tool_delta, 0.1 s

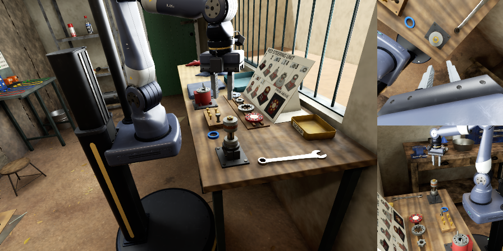R 75 218 559, -1 100 0, 88 0 -48, 34. Base. Camera 491, -6 48 87, 99 12 0

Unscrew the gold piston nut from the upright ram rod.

R517502506500500517500 B500500500
